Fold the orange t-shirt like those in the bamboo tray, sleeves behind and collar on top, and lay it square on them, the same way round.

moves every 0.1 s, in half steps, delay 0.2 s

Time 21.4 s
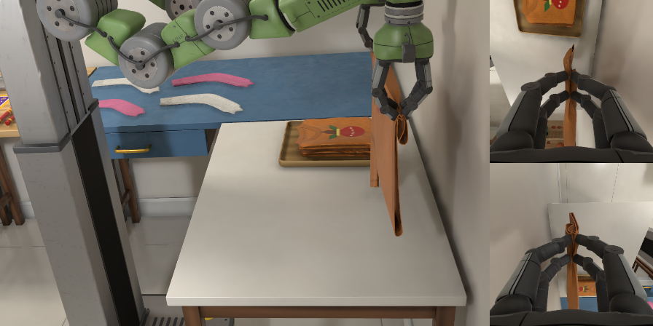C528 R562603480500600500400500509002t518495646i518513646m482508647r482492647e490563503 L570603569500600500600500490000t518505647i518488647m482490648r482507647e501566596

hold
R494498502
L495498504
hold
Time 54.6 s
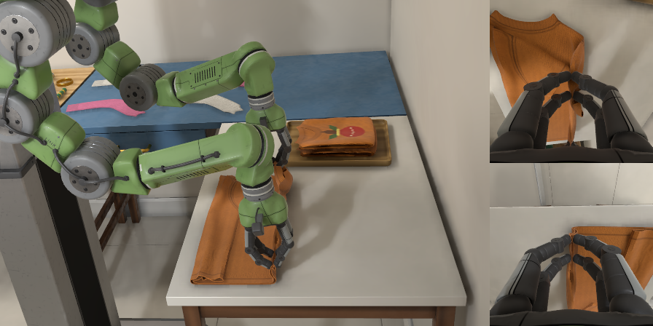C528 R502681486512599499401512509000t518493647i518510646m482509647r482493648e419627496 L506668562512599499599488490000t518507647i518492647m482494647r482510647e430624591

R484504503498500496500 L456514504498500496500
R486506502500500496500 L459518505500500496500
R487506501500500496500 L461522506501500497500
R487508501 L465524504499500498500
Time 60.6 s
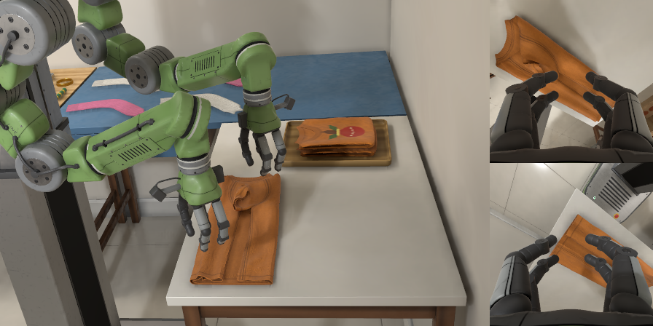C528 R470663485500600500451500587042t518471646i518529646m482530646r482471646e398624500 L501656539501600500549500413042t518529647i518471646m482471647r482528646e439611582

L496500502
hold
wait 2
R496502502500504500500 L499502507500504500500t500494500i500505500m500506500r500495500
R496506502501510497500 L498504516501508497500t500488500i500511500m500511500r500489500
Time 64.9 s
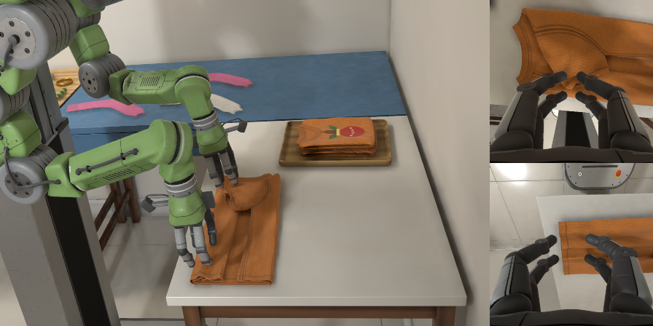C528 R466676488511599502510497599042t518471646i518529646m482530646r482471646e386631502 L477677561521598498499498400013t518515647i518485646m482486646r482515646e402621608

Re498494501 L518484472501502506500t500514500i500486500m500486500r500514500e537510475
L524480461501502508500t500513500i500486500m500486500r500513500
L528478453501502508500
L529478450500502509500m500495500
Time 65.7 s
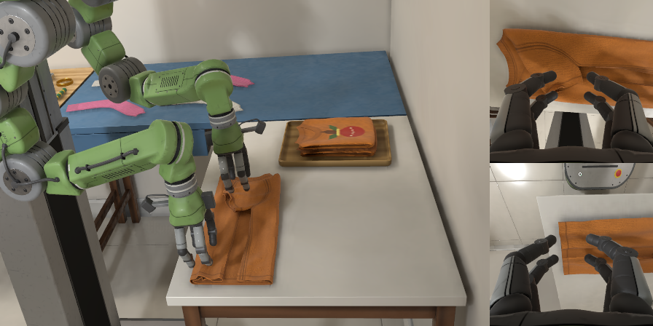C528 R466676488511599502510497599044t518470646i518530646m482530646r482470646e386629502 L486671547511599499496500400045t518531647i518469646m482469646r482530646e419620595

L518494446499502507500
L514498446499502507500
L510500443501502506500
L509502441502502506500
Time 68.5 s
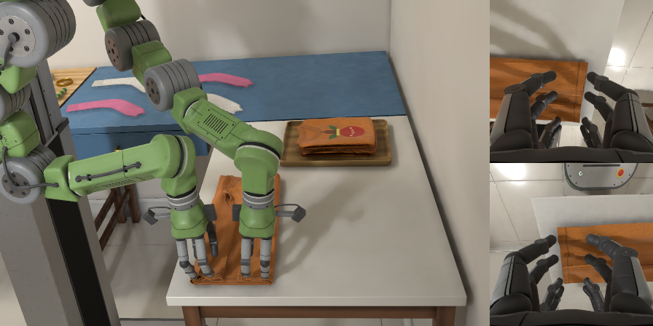C528 R466683488511599502510497599044t518470646i518530646m482530646r482470646e385631502 L494684486490599505490504401046t518531647i518469646m482469646r482531646e455607545

R499518503 L499516503
R497516503 L499514503
R499510503 L499512503
R499508503 L499508503
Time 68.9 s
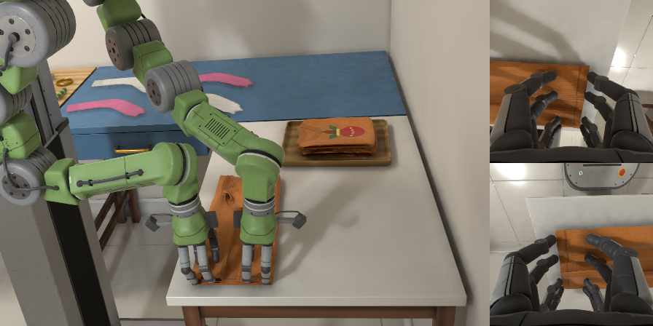C528 R466688489511599502510497599044t518470646i518530646m482530646r482470646e385632502 L494688486490599505490504401046t518531647i518469646m482469646r482530646e456608544

hold
L497504503
hold
Li500501501
Rt500503500i500498501m500498500r500502500 Lt500498500i500502501m500502500r500498500
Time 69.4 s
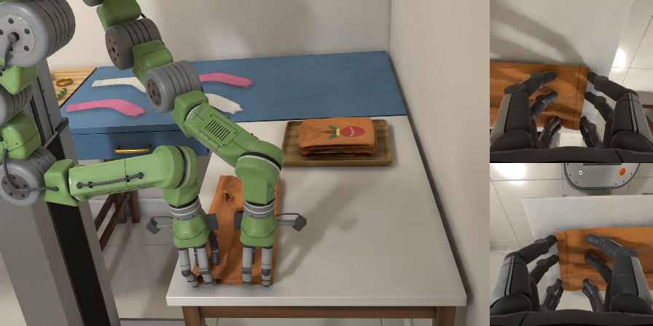C528 R467689489511599503510496599044t518470646i518530646m482530646r482470646e384632502 L494689486491599505491504401046t518530646i518469646m482469646r482530646e456608544

R499500503t500505500i500496500m500496500r500504500 L498504505t500495500i500504500m500505500r500495500
R499502507 L500504509i500505500
R499502507t500505500i500496500m500496500r500504500 L500504509t500495500i500505500m500505500r500495500
R499500507t500505500i500496500m500496500r500504500 L498504510t500496500i500504500m500505500r500495500
R499502507t500505500m500496500r500504500 L498504510t500496500i500504500m500505500r500495500
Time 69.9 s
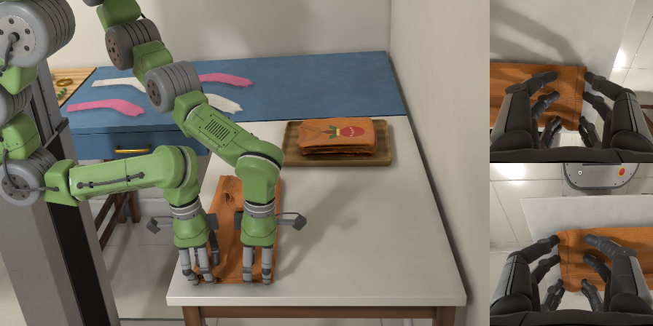C528 R467689490511599503510496599036t518474646i518527646m482526646r482473646e384632502 L494689487491599505491504401038t518526646i518472646m482473646r482526646e456608544

R499502507t500505500i500497501m500496500r500504500 L498504510t500496500i500504500m500505500r500495500
R499500507t500505500i500497501m500496500r500504500 L498504510t500496500m500505500r500495500
R499502507t500505500i500497501m500496500r500504500 L498502510t500496500i500503501m500505500r500495500
R499502507t500505500i500497501m500496501r500504501 L498502510t500496500i500503501m500505500r500495500
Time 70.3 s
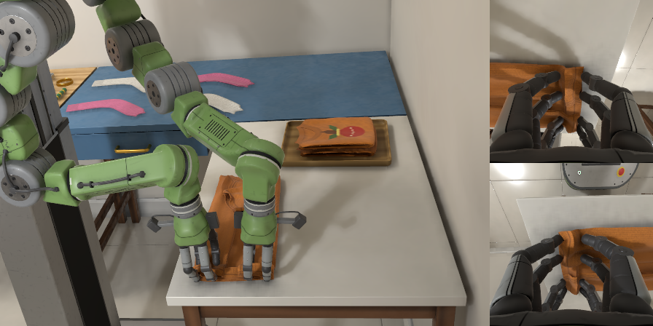C528 R467689491511599503510496599025t518481646i518522646m482521646r482478646e384632501 L494689488491599505491504401028t518520646i518477646m482479646r482520646e455609546

R499502507t500505500i500497501m500496501r500504501 L500504509t500496500i500503501m500505500r500495500
R499502507t500505500i500497501m500496500r500504500 L500504509t500496500i500503501m500505500r500495500
R499502507t500505500i500497501m500494500r500506500 L498502510t500496500i500503501m500505500r500495500
R499502507t500505500i500497501m500494500r500506500 L498504510t500496500i500503501m500505500r500495500
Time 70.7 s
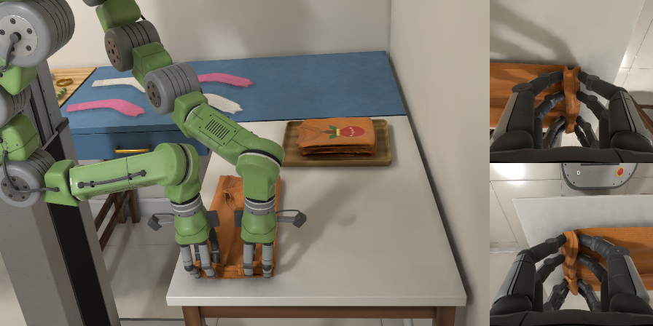C528 R467689492511599503510496599014t518487647i518518646m482517647r482482647e384632501 L494689490491599505491504401018t518516646i518481646m482484647r482515647e455610547

R499502507t500505500i500497501m500495500r500505500 L500504509t500496501i500503501m500505500r500495500
R500504509t500505500i500496501m500494500r500506500 L498504512t500496501i500503501m500506500r500494500
R500504509t500506500i500496501m500494500r500506500 L498504512t500495500i500503501m500506499r500493499
Rt500504499i500496500m500494499r500506499 Lt500494499i500503501m500507499r500493499
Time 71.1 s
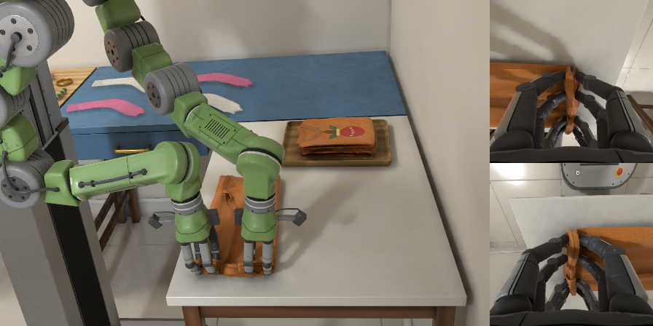C528 R467689493511599503510496599006t518491647i518513646m482512647r482487647e384632500 L494689491491599505491504401010t518512647i518486646m482488647r482512647e454611548

R497504503t500502499i500500501m500493499r500508499 Lt500493499i500504501m500507499r500492499
Rm500492499r500504499 Lm500508499
Rt500507497i500494498m500492497r500509496 Lt500497499i500501500m500505498r500495498
Rt500516493i500481492m500479489r500522489 Lt500488494i500515494m500519491r500482491
Rt500524487i500470484m500469480r500534480 Lt500479489i500527486m500531483r500469483
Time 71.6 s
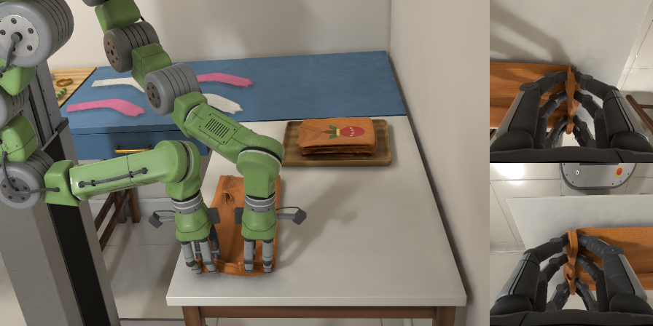C528 R467689494511599503510496599005t518491648i518513647m482509648r482488649e384632500 L494688491491599504491504401005t518509648i518488647m482489649r482510649e454611549

Rt500526484i500467480m500466477r500537476 Lt500473484i500535479m500538475r500462475
Rt500525485r500537477 Lt500474485i500534480m500537476
Ri500467481 Lr500463476
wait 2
R497496503 L499498507
R497488508 L498492512
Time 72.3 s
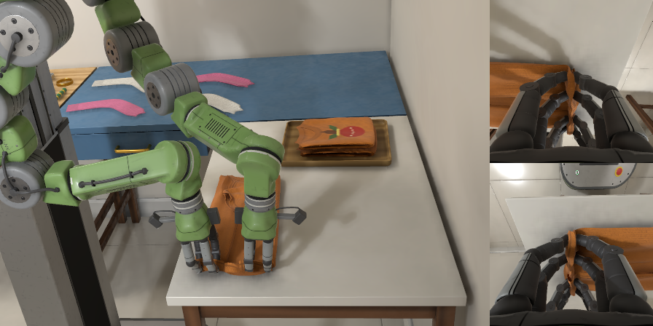C528 R467689494511599503510496599002t518493647i518512646m482508647r482489648e384632500 L494689491491599505491504401002t518507647i518489646m482491648r482509648e454611549

R499480513 L499484513496500502500
R501472517502500499500 L501474517
R499464522 L499464522494500501500
R500458526502500499500 L500458526494500501500
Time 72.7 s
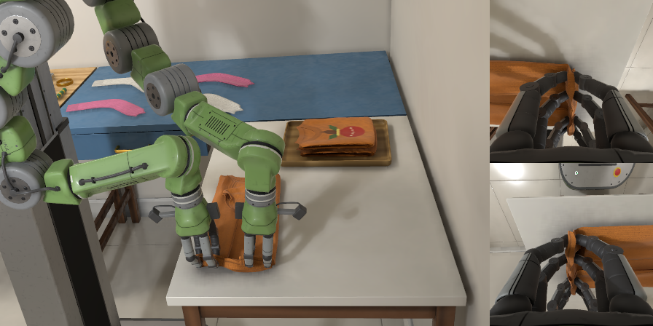C528 R467686496511599503510496599002t518494647i518512646m482508647r482489648e384632499 L495686493490599503491502400002t518507647i518489646m482491648r482508648e454612551

R501458528504498500500 L501458528494500501500
R501460528 L501458528494500501500
R501460528502500499500m500467478 L502460530496500502500
R502462530504500498500 L502462530496500502500
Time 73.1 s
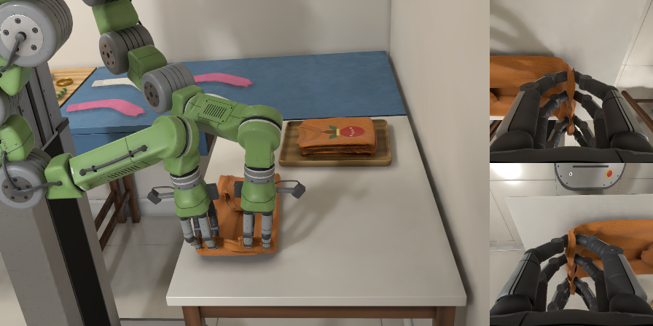C528 R468676502511599505509494599002t518494647i518512646m482508647r482489648e386630497 L495676499490599497491497400002t518507647i518489646m482491648r482508648e450614559

R500464530504500500500 L501464532494500501500
R500464530 L501464532494500501500
R501464532503500501500 L501464532494500501500
R502466534504500500500 L502466534
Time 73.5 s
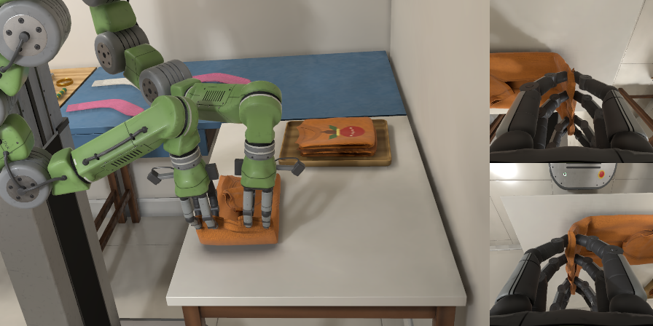C528 R468669507511599507509492599002t518494647i518512646m482508647r482489648e387629496 L496669505490599494491493401002t518507647i518489646m482491648r482509648e449614564

R502470534 L502470534496500502500
R502470534502500499500 L502470534494500502500
R502472534504500498500 L500472535494500501500
R502474534504500500500 L500474535494500501500
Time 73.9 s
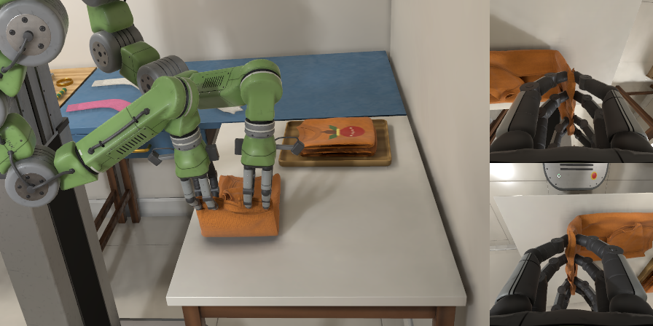C528 R469662514512599509509490599002t518494647i518512646m482508647r482489648e391628494 L496662512489599489491488401002t518507647i518489646m482491648r482509648e447613569

R500476535 L503476536494500501500
R501478537504498498500 L503478536494500502500
R503482536 L501482537494500502500
R503482536504500500500e516490502 L501484537496500500500
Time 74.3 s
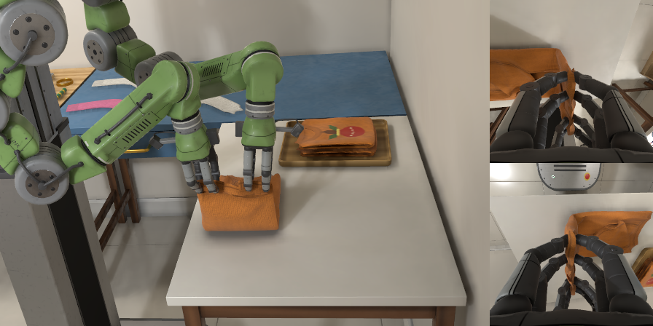C528 R470656522512599511509488599002t518494647i518512646m482508647r482489648e395627494 L497656520489598484491483402002t518507647i518489646m482491648r482509648e445612575

R501484537e516488502 L501486537496500500500e492496512
R501488537504500500500e517494504 L502488539494500501500
R501492537 L502492539494500501500
R501494537504500498500 L501492537494500501500
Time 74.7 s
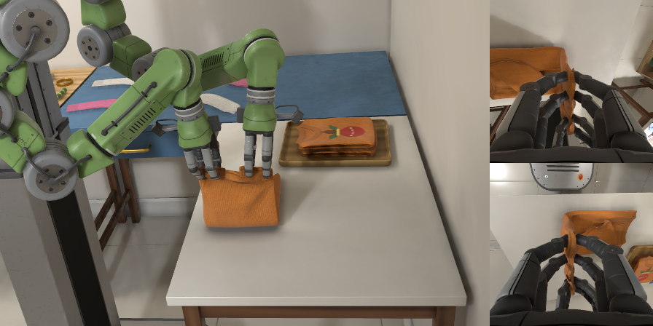C528 R471653531512598514509485598002t518494647i518512646m482508647r482489647e400625494 L498653528488597479492478403002t518507647i518489646m482491648r482509648e442612581

R503496536 L501496537494500501500
R503498536504500498500 L502498539494500502500
R501500537504500500500 L503500538494500502500
R500502535 L502504534496500500500
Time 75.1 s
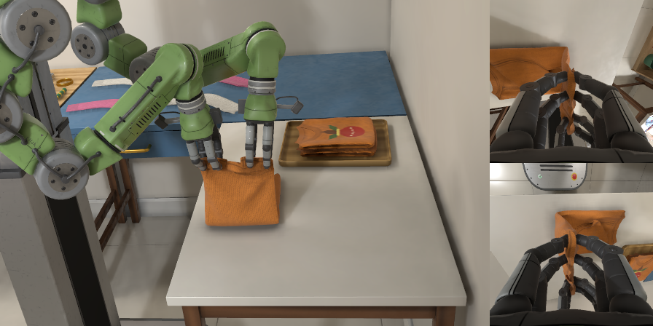C528 R472652538512598515509483598002t518494647i518512646m482508647r482489647e403626495 L498652536488596475492474404002t518507647i518489646m482491648r482509648e440612584

R501500522 L500502520497500499500
R499500507502498499500
hold
L497500499
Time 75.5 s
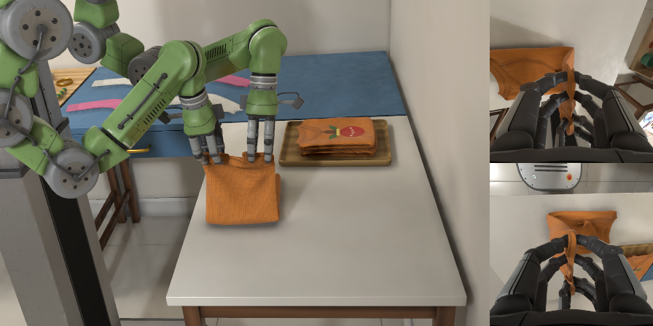C528 R472652544512598517509482598002t518494647i518512646m482508647r482489647e407627497 L499652541487595472492471405002t518507647i518489646m482491648r482509648e438613587

Rr500536478
hold
hold
R498502512 L499502513498500501500
R499506522502500499500 L500506526494500501500
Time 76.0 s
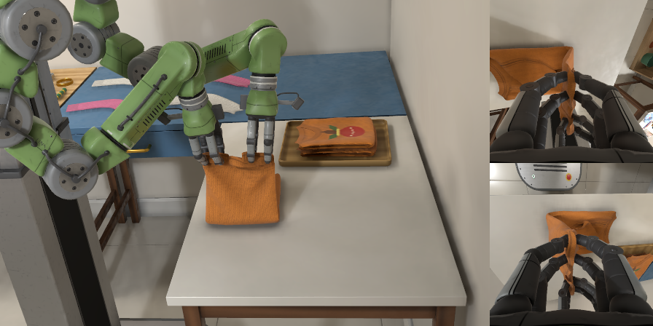C528 R472652544512598518508481598002t518494647i518512646m482508647r482489647e407627497 L499652541487595473492471404002t518507647i518489646m482491648r482509648e438613587

R502510530 L501510532494498501500
R502514534504500500500 L500514535494500501500
R502516534 L502516534494500501500
R499518533504500498500 L502518534494500501500
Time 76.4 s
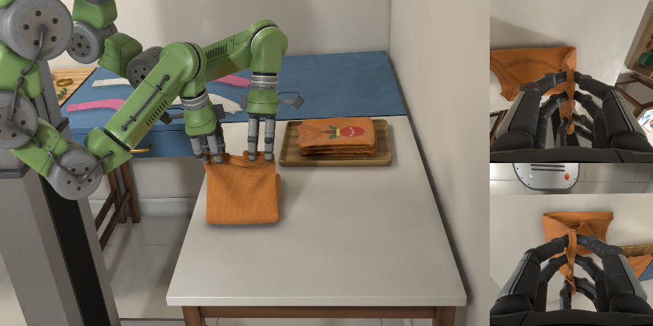C528 R473654548512598518508481598002t518494647i518512646m482508647r482489647e409629498 L499654546487594470493468405002t518507647i518489646m482491648r482509648e437613589

R501520532504500498500 L502520534494500501500
R501520532 L501522532494500501500
R500522530504500500500 L500524530496500500500
R500526530 L500526530496498500500
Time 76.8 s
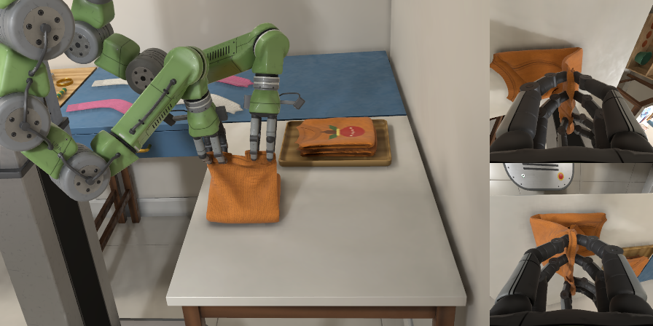C528 R473658556513597520508478597002t518494647i518512646m482508647r482489647e411631500 L500658553486593465493464407002t518507647i518489646m482491647r482509648e435615592

R501528528 L500528530496500500500
R501530528502500499500 L500530530
R501530528 L502530530
R501530528 L501532528
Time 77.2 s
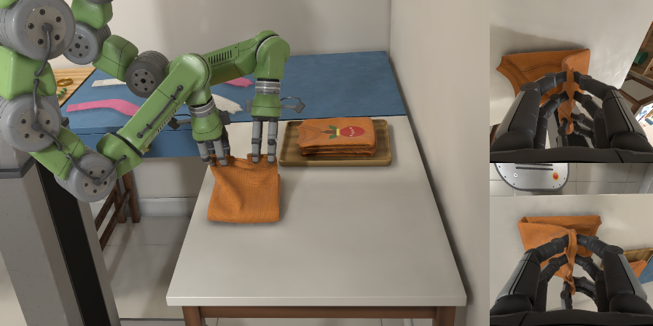C528 R474665563512597522508477597002t518494647i518512646m482508647r482489647e413634502 L501665561486591461493460409002t518507647i518489646m482491647r482509648e434618594

R500532526 L500532526
R500534526 L500534526
R500536524 L500534524
R501534522 L499534522
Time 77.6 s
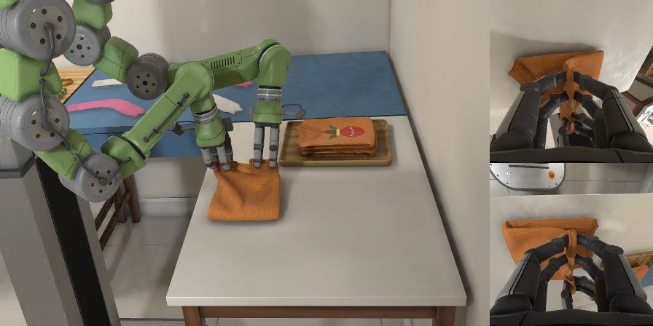C528 R475671569513597522508477597002t518494647i518512646m482508647r482489647e414635504 L501671566486591461493460409002t518507647i518489646m482491647r482509648e433619595

R499530518 L500530520
R499524513 L501526517
R498518512 L500518511
R499512507 L499512507
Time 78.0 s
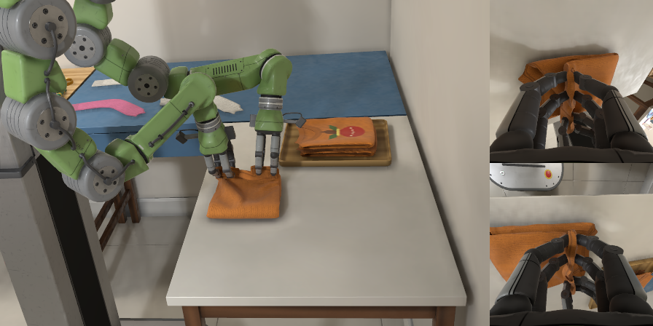C528 R475680574512597522508477597002t518494647i518512646m482508647r482489647e416636506 L502679572486591461493460409002t518507647i518489646m482491647r482509648e434622596

R499506503
L497502499
hold
hold
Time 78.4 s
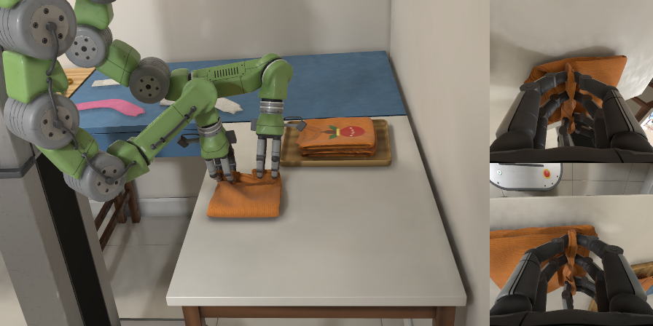C528 R475682576513597522508476597002t518494647i518512646m482508647r482489647e416636506 L502682574486591461493460409002t518507647i518489646m482491647r482509648e434622596

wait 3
L497498499
hold
L499498498
hold
hold
R497500499504500500500t500521488i500470484m500470481r500532481 L497500499502500499500t500478487i500530484m500533480r500466479
R498498501509500500500t500507494i500485492m500486491r500517490 L498500501506500498500t500492494i500515493m500516491r500483490
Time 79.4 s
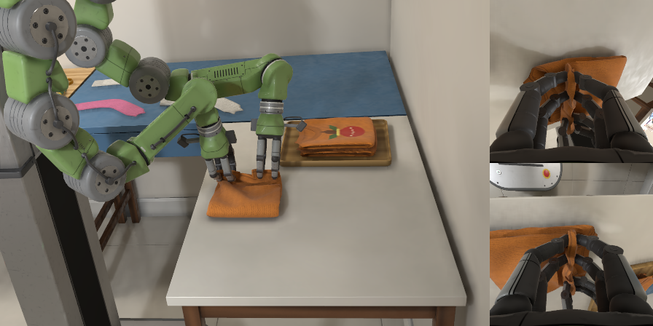C528 R475682576513597523508476597002t518494647i518512646m482508647r482489647e416636506 L502682573486591461493460409002t518507647i518489646m482491647r482509648e434622596

R498498501509500500500t500491499i500502499m500505498r500497498 L498500501508500499500t500508499i500497500m500495498r500504497
R498498501509498500500t500486500i500509501m500512500r500490500 L499500503510500498500t500514500i500490501m500488499r500512499
R500498504509498500500t501486501i500512502m500513501r500488501 L498500505509500496500t500514500i500487501m500486499r500514499
R499498507508500499500i500510501m500511501r500489501 L499502507507500497500i500489501m500487500r500512500
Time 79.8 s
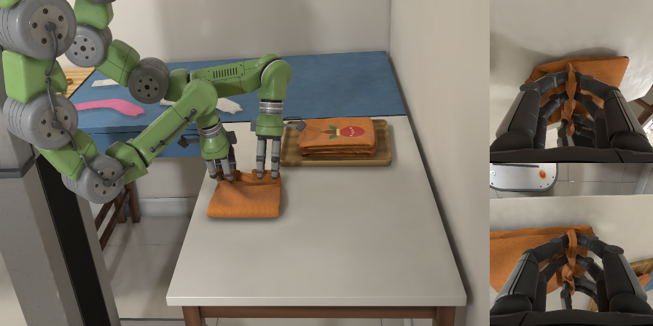C528 R475682576512595527508472596004t518491646i518511645m482510646r482489646e415637505 L502682574487593464493463407004t518510646i518490645m482490647r482510647e433622596

R500498509508500499500t500497500i500504500m500504500r500496500 L500502509508500499500t500502500i500496500m500495500r500505500
R498498512509500500500 L500500511508500499500m500500501r500500501
R501498513511500500500t500501500i500499500m500499500 L499500513508500499500t500497499i500504499m500504499r500496499
R501498513511498500500t500503499i500496499m500496499r500504499 L499500513507500497500t500494498i500510497m500510498r500490497
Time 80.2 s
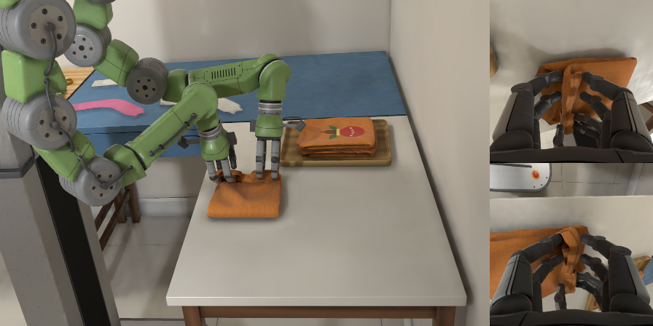C528 R476682578512593534507465593028t519478647i518522647m482522647r482478647e414637504 L502683576489595471492470405029t518523647i518478646m482476646r482523646e432622595

R499500513509498500500t500506498i500491497m500491497r500509497 L499498513507500497500t500491497i500514496m500513496r500487496
R498500516509500500500t500500501i500500501m500500501r500501500 L498498516508500499500t500494499i500509498m500508498r500491498
R499498518t500498501i500502501m500502501r500498501 L499498518506500499500i500503500m500503500r500497500
R501498517503500501500 L501500517504500498500t500500501m500499501r500501501
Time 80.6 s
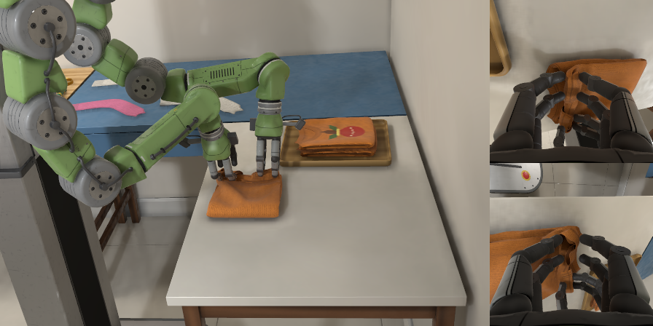C528 R476681581512591540507459591022t518481646i518519646m482519646r482481646e414638503 L503683579490597476492475404015t518517645i518486644m482485645r482515644e432622596

R501500517i500502500 L501500517501500497500i500498502m500498502r500502502
R499498518m500501500 L499498518t500501501m500498502r500502502
R498498516 L499498518i500498501m500498501r500502501
R500498515501500502500 L500498515
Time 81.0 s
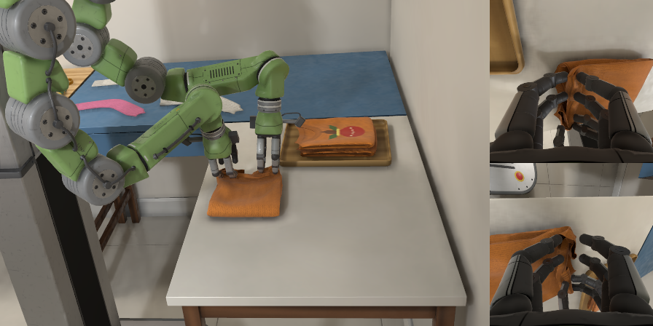C528 R476681585511590542507457590026t518479647i518520647m482520647r482480646e416637505 L503683583491597479491478403011t518515645i518488645m482487645r482512644e431622596

R500496515 L499494513499500498500m500499500
R499494513 L499492513r500501500
R498494512500498500500 L500492511501500497500t500503501i500495501m500496501r500505501
R500490509 L499490507t500505501i500493501m500494501r500507501
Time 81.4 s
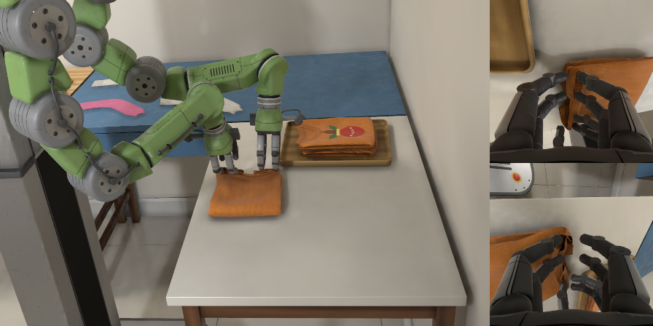C528 R477681590510590543508457590026t518479647i518521646m482521647r482479647e418637508 L503682587492597478491477403014t518516646i518486646m482485646r482514646e431621597

R499478503498496501500 L498480505500496500500i500493501
R497468497497494499500 L497468503499492503500
R498462494497494497500 L499462503499492503500
R497464493496492495500 L499466503499492503500
